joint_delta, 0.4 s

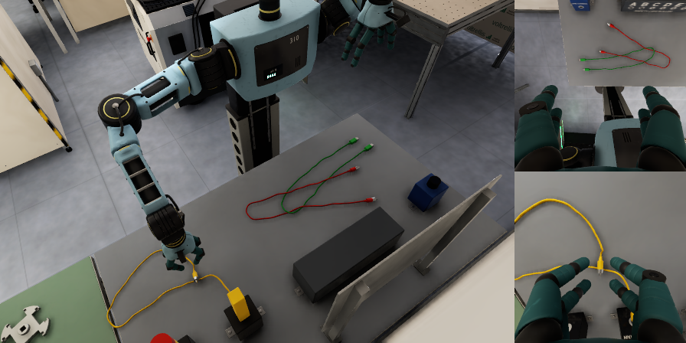R joints 104 87 -124 88 -89 71 100, 397 -535 92, -1 0 -100, 15 99 0, 27, tips 19 -22 131, 19 21 131, -19 21 131, -19 -22 131. L joints 152 44 -107 113 -40 99 -24, 319 141 457, 0 0 -100, 0 -100 0, 112, tips 19 66 131, 19 -66 131, -19 -66 131, -19 66 131. Torso joints 784. Base. Camera 846 -512 966, -54 28 -79, 53 84 -6

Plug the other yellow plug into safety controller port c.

R458484482490508437539501m500501500r500500500 B500500500
